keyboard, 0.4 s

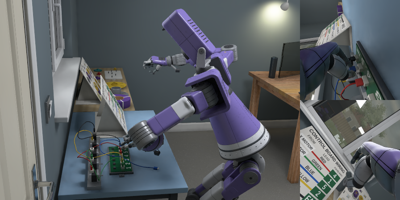R -6 509 2054, -68 70 23, -73 -62 -28, 14, tips 17 27 106, 17 67 108, 7 43 74, -10 40 66. L -123 794 1580, -87 48 -4, 10 9 -99, 3, tips 15 -35 124, 15 -60 125, 7 -45 62, -10 -43 56. Base. Camera 843, 1 32 95, 100 -3 0

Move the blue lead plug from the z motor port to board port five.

L> f4 w1 x3
